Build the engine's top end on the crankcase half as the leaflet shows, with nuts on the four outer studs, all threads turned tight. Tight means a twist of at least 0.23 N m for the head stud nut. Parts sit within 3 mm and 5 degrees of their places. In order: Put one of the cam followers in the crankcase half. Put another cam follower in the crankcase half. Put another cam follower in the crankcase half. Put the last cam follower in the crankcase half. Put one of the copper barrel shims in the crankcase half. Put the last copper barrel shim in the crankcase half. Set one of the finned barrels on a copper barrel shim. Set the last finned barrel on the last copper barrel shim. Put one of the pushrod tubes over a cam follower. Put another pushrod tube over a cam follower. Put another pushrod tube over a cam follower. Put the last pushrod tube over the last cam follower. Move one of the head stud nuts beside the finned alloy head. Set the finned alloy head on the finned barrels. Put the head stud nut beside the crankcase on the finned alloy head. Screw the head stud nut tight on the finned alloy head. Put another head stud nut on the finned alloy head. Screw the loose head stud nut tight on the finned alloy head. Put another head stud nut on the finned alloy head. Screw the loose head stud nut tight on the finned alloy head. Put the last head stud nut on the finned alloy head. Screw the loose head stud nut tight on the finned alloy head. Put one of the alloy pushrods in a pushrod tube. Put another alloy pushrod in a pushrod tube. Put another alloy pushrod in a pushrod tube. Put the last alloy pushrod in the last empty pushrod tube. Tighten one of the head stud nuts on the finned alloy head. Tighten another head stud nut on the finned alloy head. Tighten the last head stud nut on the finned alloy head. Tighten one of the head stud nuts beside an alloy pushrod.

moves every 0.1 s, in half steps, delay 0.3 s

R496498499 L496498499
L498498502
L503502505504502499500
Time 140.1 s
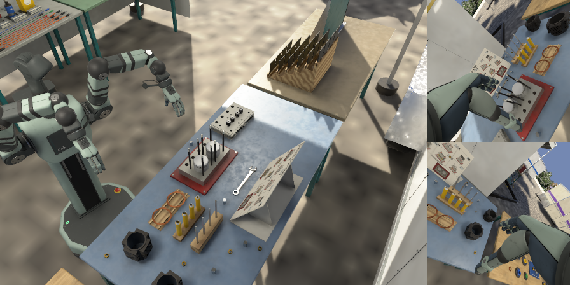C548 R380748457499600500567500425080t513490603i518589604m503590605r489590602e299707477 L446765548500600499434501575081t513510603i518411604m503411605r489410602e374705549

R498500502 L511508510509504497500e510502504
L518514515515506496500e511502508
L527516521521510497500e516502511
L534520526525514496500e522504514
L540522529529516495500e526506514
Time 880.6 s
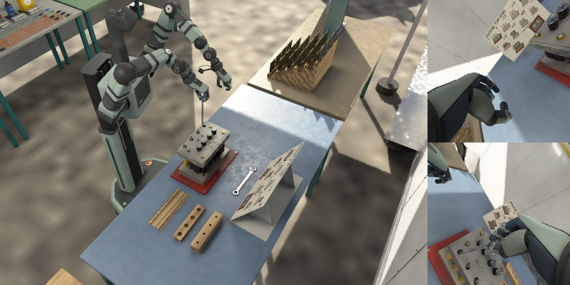C548 R481760562501600500595499470002t513529605i520543605m505545606r492534554e407698528 L508785610501600499419501559014t514479590i514441591m505464562r492466556e443700667

Rr500500501
Rt500501499i500501500
hold
hold
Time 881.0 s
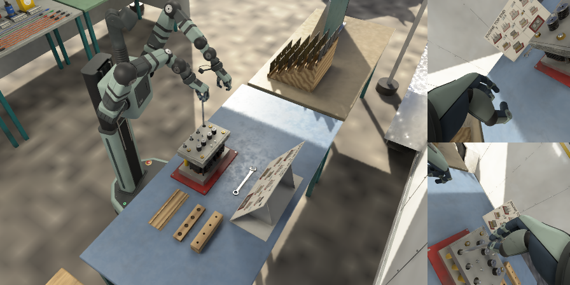C548 R481760562501600500595499470002t513529605i520543605m505546606r492534553e407698528 L508785610501600499419501559014t514479590i514441591m505464562r492466556e443700667

hold
R496500499t500505499i500499500
R498500500t500506499i499498500m500497499r500500499
R498502500r500501498
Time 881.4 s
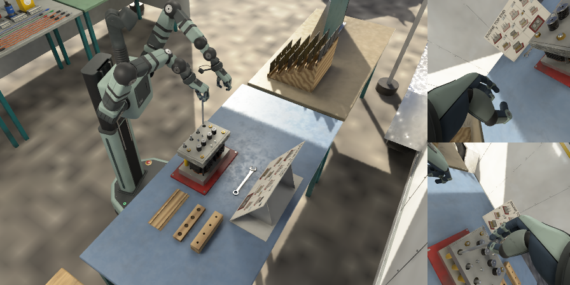C548 R481760562501600500595499470003t513529604i520544605m505545606r492534554e407698528 L508785610501600499419501559014t514479590i514441591m505464562r492466556e443700667

R500502500t499503499
R500502502i500499499
R500502502t499502499m500497498
Rt499502500i501500500m500498499
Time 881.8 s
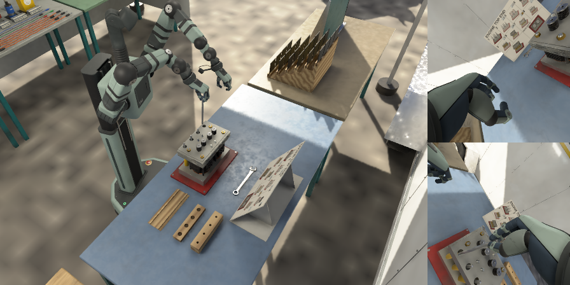C548 R481761562501600500595499470002t513530605i519543605m505546606r492535552e407698528 L508785610501600499419501559014t514479590i514441591m505464562r492466556e443700667

R498500500r500499501
R498500500t500502500
Rr500500502
Rr500500501
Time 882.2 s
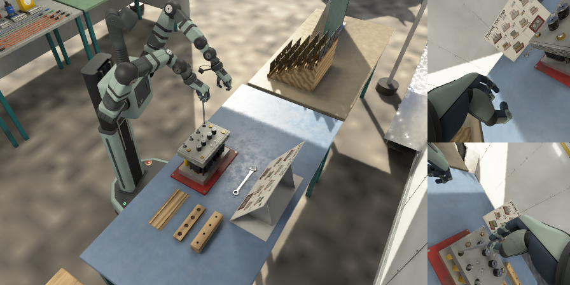C548 R481761563501600500595499470003t513529605i520543605m506546606r492534552e408698528 L508785610501600499419501559014t514479590i514441591m505464562r492466556e443700667

Rt500501499r500500501
hold
R496500499i499501500
R496506499
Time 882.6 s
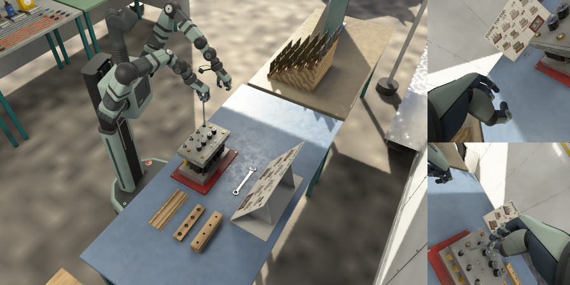C548 R482762563501600500595499470003t513529605i520543605m506546606r492534554e408698528 L508785610501600499419501559014t514479590i514441591m505464562r492466556e443700667

R496514499
R498518500
R498516498t500503500i500499500
R496510497
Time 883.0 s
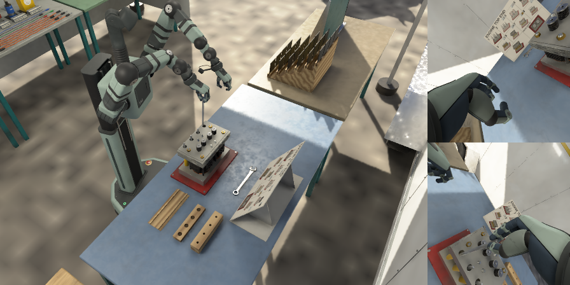C548 R481763563501600500595499470003t513528604i519544605m506545606r492534554e409699528 L508785610501600499419501559014t514479590i514441591m505464562r492466556e443700667

hold
hold
Rm500499499
R500498500t499502499
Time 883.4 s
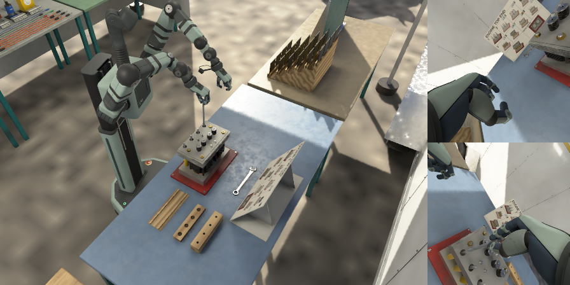C548 R481766563501600500595499470003t513529605i520543605m506545606r492534554e410699528 L508785610500600499419501559014t514479590i514441591m505464562r492466556e443700667

R512502502497500504500
R521506506496500510500
R527508507496500512500
R529508507496500512500
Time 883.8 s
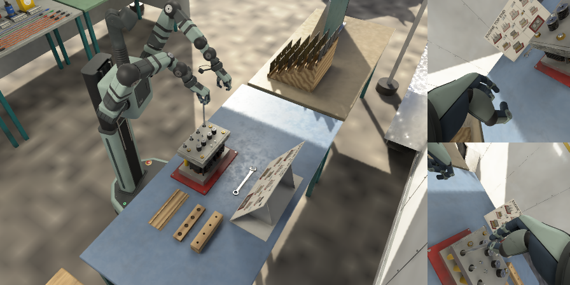C548 R483766563500600499595500470003t513529605i520543605m506546606r492534554e411700529 L507785610501600500419501559014t514479590i514441591m505464562r492466556e443700667

R525508506498500512500
R520508503499500508500
R508512499499500504500
R498516498t500501500r500500501
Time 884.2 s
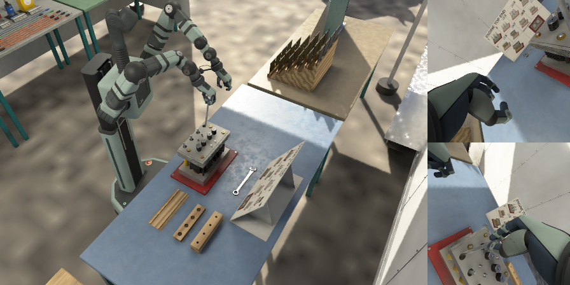C548 R489768565490599497595508470003t513529605i520543605m506546606r492534554e417702536 L508785610500600499419501559014t514479590i514441591m505464562r492466556e443700667

R492516497e512510490
R488516496501500496500
R487516496501500494500
R486512498501500494500
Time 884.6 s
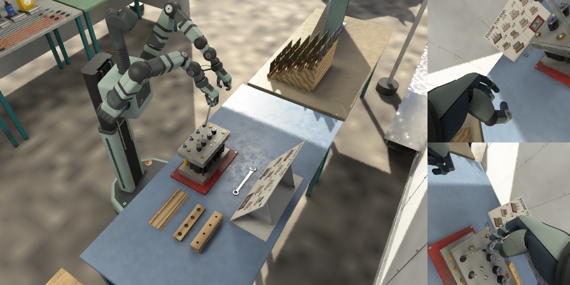C548 R490771565488599496595510470003t513528605i520543605m506546606r492534555e419704537 L508785610501600499419501559014t514479590i514441591m505464562r492466556e443700667

R490506498
R494500499500500498500
hold
hold
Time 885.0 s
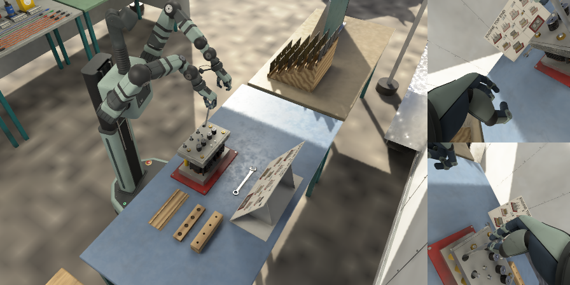C548 R488774564492600497595507470003t513528605i520543605m506546606r492534555e419704534 L508785610501600499419501559014t514479590i514441591m505464562r492466556e443700667

R483504495504500490500
R469510491505500483500
R461514489504500478500
R463522492504500478500
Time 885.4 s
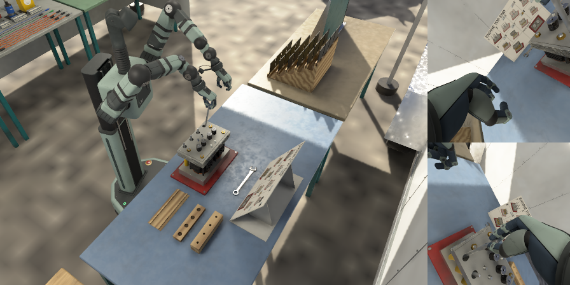C548 R487775564495600498595504470003t513528605i520543605m506546606r492534555e418704532 L508785610500600499419501559014t514479590i514441591m505464562r492466556e443700667

R476542496504500487500
R492560501
R498568500
R498566500
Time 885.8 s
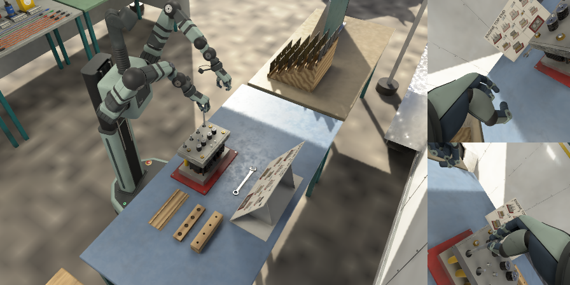C548 R481781563509600501595491470003t513528605i520543605m506546606r492534555e416704526 L507785610501600499419501559014t514479590i514441591m505464562r492466556e443700667

R496554499
R494542499
R494532499
R496524499e518520501
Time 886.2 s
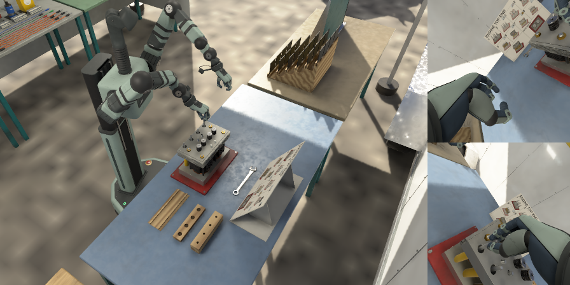C548 R481795563509600501595492470003t513528605i520543605m506546606r492534555e423709528 L508785610500600499419501559014t514479590i514441591m505464562r492466556e443700667

R498512498
hold
hold
hold
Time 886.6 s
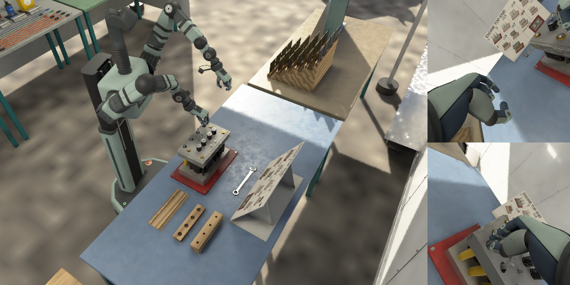C548 R481801563509600501595492470003t513528605i520543605m506546606r492534555e426712528 L508785610501600499419501559014t514479590i514441591m505464562r492466556e443700667

hold
Rm500499500
R498500500t500501500m500499500
Rt500499500i500501500m500501500
hold
Rt500498500i500502500m500502500
Rt500498500i500502500m500502500
Rt500496500i500505500m500505500
Rt500495500i500509500m500507500
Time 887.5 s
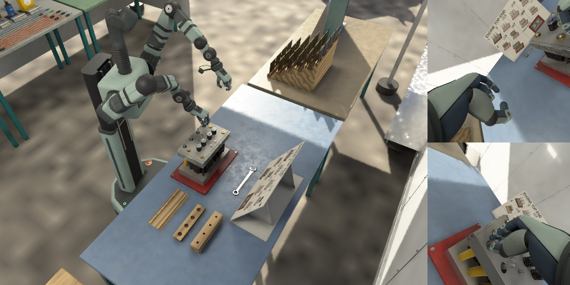C548 R481801563509600501595492470006t512527605i519544605m506547606r492534555e426712528 L508785610501600499419501559014t514479590i514441591m505464562r492466556e443700667

Rt500497499
Rt500500499
hold
Rt500501500
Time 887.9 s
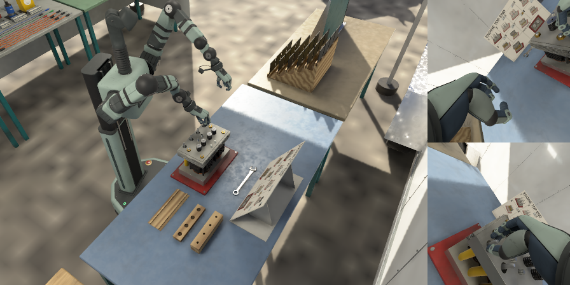C548 R481801563509600501595492470017t512523605i519552605m506553606r492534555e426712528 L508785610501600499419501559014t514479590i514441591m505464562r492466556e443700667

R498494500
R498482500
R496472497
R496470497
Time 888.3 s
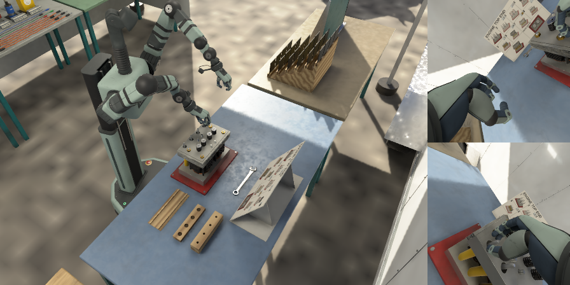C548 R481801563509600501595492470018t512524604i519554605m506554606r492534555e426712528 L508785610501600499419501559014t514479590i514441591m505464562r492466556e443700667

R496476499
R498488500
R498496500
hold
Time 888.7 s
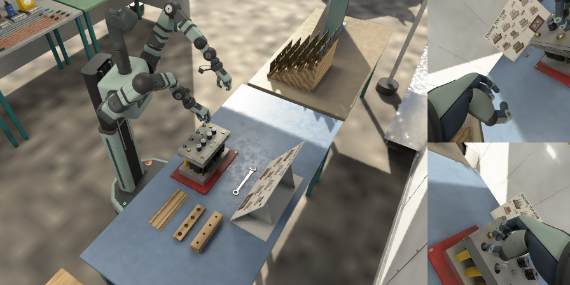C548 R481795563509600501595491470017t512524604i519554605m506554606r492534555e423709527 L508785610501600499419501559014t514479590i514441591m505464562r492466556e443700667

hold
R495480495500502500500
R492462485500506500500
R481468458500516502500
R469486430499528504500
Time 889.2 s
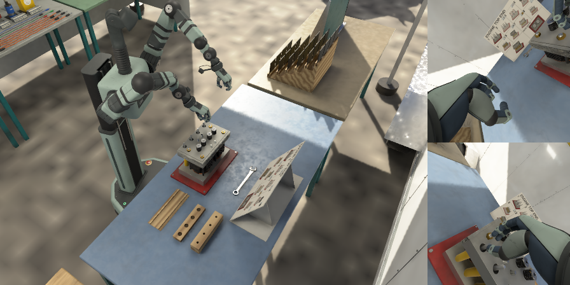C548 R481794563509600501595492469017t512524604i519554605m506554606r492534555e422708527 L508785610500600499419501559014t514479590i514441591m505464562r492466556e443700667

R464494415501534506500
R464494413501536506500e476498462
R462494413501536506500e470492471
R462494413501536506500e463484480
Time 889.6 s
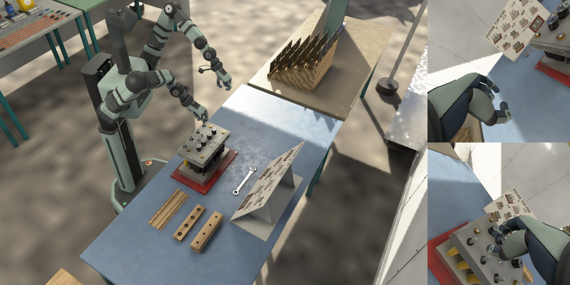C548 R476789552507600499589493455017t512524604i519554605m506554606r492534555e415705522 L508785610501600499419501559014t514479590i514441591m505464562r492466556e443700667

R463492417501534506500
R464494421501532506500
R472496437501526504500
R481496456500518502500e485498491
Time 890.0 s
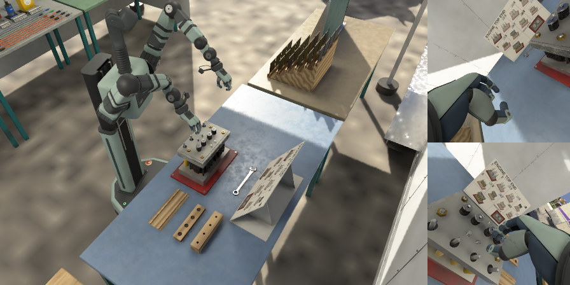C548 R468788532502600500574498432017t512524604i519554605m506554606r492534555e407703515 L508785610501600499419501559014t514479590i514441591m505464562r492466556e443700667

R489498480e492496501
hold
R498498500
hold
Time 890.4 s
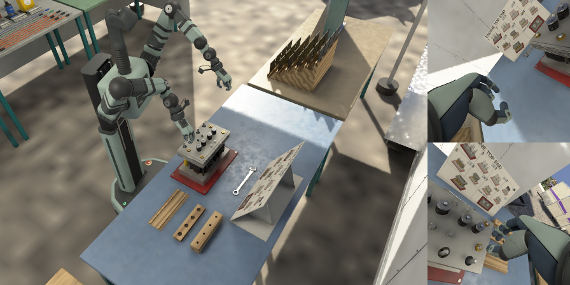C548 R463787520499600500561501421017t512524604i519554605m506554606r492534555e403703512 L508785609500600500419501559014t514479590i514441591m505464562r492466556e443700667

hold
Rt500497501i500505501m499497497
Rt500486502i499517502m499487487
Rt500475501i496527501m499484473
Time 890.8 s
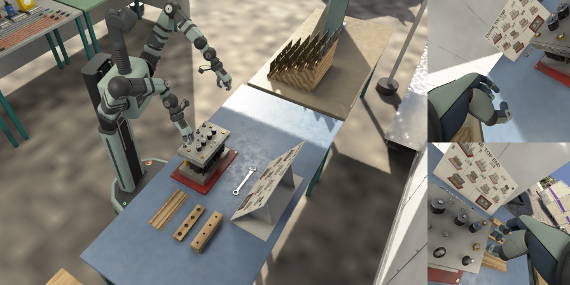C548 R463787520499600500561500421017t512524604i519554605m506554606r492534555e403703512 L508785610501600499419501559014t514479590i514441591m505464562r492466556e443700667

Rt501472499i497528498m500487465
Rt500478497i495519496m500494474
Ri496509497m501498487
Rt500494498m500499495
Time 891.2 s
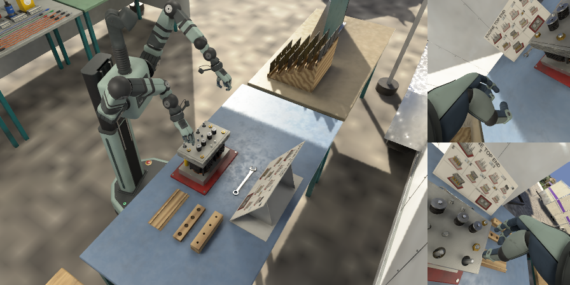C548 R463787520499600500561500421044t512502606i517580607m504537579r492534555e403703512 L508785610501600500419501559014t514479590i514441591m505464562r492466556e443700667

Rm500500496
R498498502500502500500
Rm500501498
R498500500t500506501i500499500
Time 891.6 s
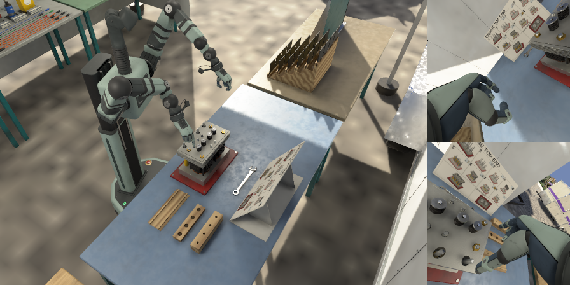C548 R463787520499600500561500421059t513490603i513588604m505536565r492534555e403703512 L508785610501600500419501559014t514479590i514441591m505464562r492466556e443700667

R498504500t500509500i500495502
R496508499t500512495i500492500
R496512499t500512490i500491496
R496512499t500511488i500491491
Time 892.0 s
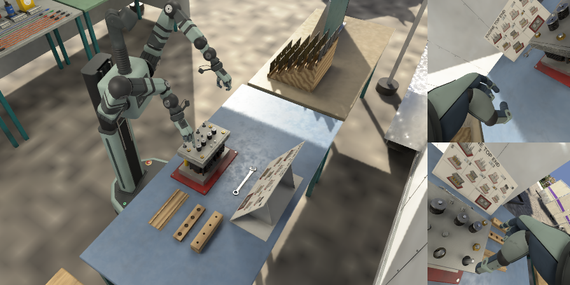C548 R463787520499600500560501420054t513494604i513586605m505537563r492534555e404703512 L508785610501600500419501559014t514479590i514441591m505464562r492466556e443700667

R498512500t500510491i500491487
R498512502t500510495i500491490
R496512501t501510498i501491494
R496512499t501505499i501490498
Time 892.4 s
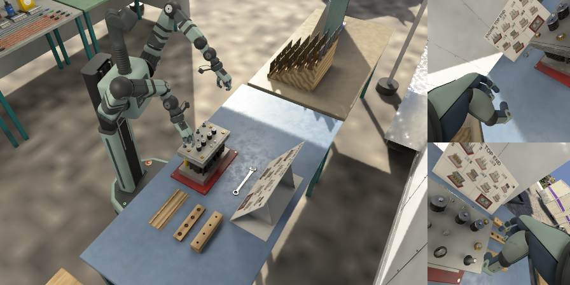C548 R463790520499600500560501420033t513509592i513572597m505537563r492534555e405704512 L508785610501600500419501559014t514479590i514441591m505464562r492466556e443700667

R498512500i500495500
R498514500502500500500i500495500
R498516500i500497500
R498516500t500501500
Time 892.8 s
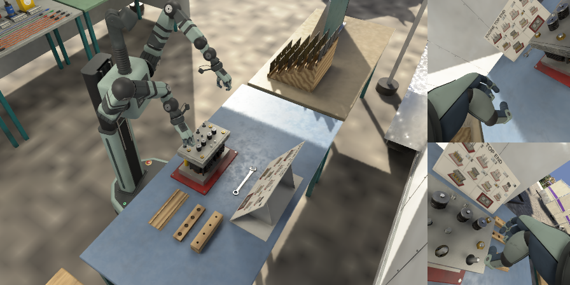C548 R463793520499600500560500420019t514517590i514561591m505537563r492534555e407705512 L508785610501600500419501559014t514479590i514441591m505464562r492466556e443700667

R498516502t500503500
R498516502t500502500i501498500m500500499
R498514500t500500501i500499500
R496510499t500499500
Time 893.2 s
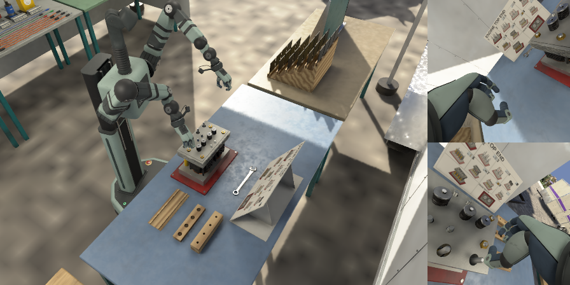C548 R463797520499600501560501420017t514518590i514559591m505537563r492534555e409706512 L508785610501600500419501559014t514479590i514441591m505464562r492466556e443700667

R496510499t500501500
R498508500m500500501
R498506500
R498506500
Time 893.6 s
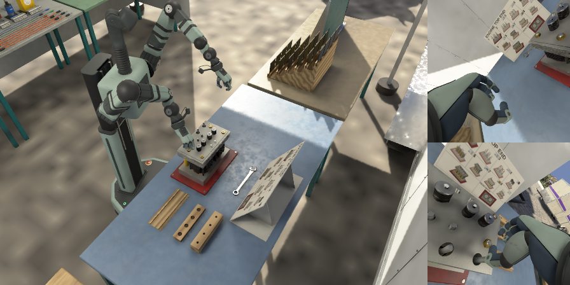C548 R463800520499600501560501420015t514519591i514558591m505537562r492534555e411707512 L508785610501600500419501559014t514479590i514441591m505464562r492466556e443700667

R498508502
R498508502
hold
hold
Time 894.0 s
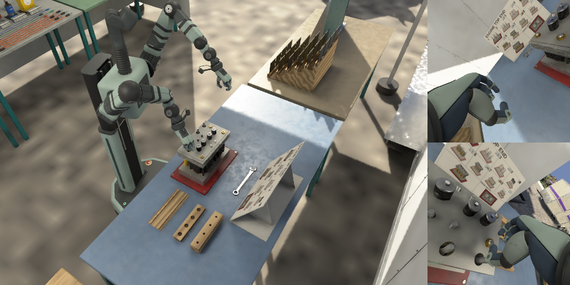C548 R463801520499600501560501420014t514520590i514558591m505537563r492534555e412708512 L508785610501600499419501559014t514479590i514441591m505464562r492466556e443700667

R496510499500518500500
R496514499500536500500e533502544
R496518501498548500500e541500560
R496516501496552499500e540502565
